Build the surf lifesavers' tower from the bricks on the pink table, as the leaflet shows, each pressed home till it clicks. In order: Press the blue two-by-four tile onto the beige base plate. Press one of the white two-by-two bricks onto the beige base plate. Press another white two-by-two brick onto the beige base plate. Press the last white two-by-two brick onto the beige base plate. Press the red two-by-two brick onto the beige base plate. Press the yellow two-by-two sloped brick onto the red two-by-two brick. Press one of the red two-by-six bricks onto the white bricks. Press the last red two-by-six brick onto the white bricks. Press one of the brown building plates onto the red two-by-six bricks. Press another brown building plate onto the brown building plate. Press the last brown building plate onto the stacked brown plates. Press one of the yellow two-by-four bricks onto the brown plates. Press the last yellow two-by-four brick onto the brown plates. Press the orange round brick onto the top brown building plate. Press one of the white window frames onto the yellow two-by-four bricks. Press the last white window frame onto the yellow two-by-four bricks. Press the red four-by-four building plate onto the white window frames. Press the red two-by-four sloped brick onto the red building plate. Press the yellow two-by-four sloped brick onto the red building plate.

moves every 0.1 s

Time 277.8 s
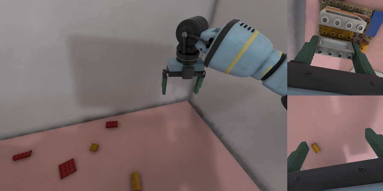C540 R533583354500600500600500504110e587545300 L311639283500600499596500528063e355553228

L501501498
L503502501
L503508502
L502514502
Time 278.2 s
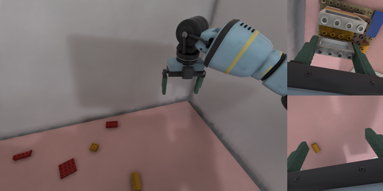C540 R533583354500600500600500504110e587545301 L311640283500600499596501529063e354553227

L501513501
L501511501
L501507501
L502503501
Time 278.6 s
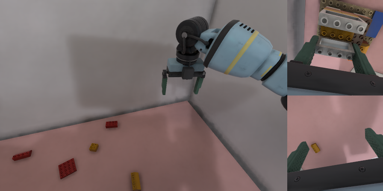C540 R533583354500600500600500504110e586545301 L311640283500600499596501529063e354554228

L502502501
hold
hold
hold
hold
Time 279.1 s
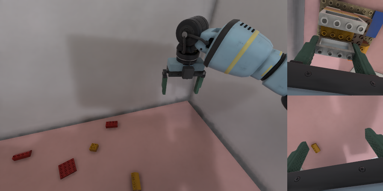C540 R533583354500600500600500504110e587545300 L312640283500600499596501529063e355553227

L501501500500500499527
L501499500
L500496500
L500490500
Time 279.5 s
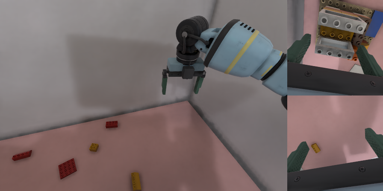C540 R533583354500600500600500504110e587545300 L312639283500600499596500529090e355553227

L500481500
L501472500
L506468501
L513468504
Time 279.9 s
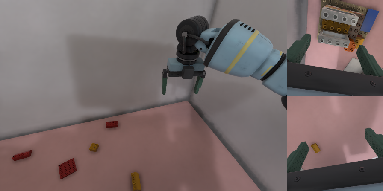C540 R533583354500600500600500504110e587545300 L312630283500600499596500529090e354551222

L525475508499498500500
L537483512499497500500
L547493516500496500500
L554501518500496500500
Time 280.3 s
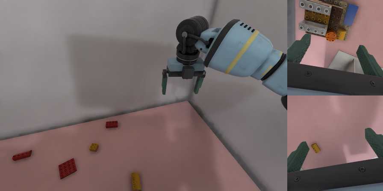C540 R533583354500600500600500504110e587545300 L327621288500600499595501532090e354550217

L557509518500496499500
L556513519500496499500
L555517519500496499500
L556518518500496500500
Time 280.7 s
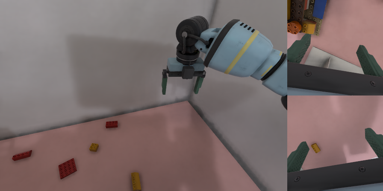C540 R533583354500600500600500504110e587545300 L349625295500600499593501537090e354550222

L555519518500496500500
L556519519501496499500e504502530
L555519518501495499500e506501533
L555517519500495500500
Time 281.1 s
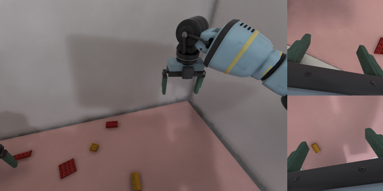C540 R533583354500600500600500504110e587545300 L375634304500600500590500544090e356552234

L556519517500496500500
L555518518500496499500
L555519518500496499500
L554519518501496500500
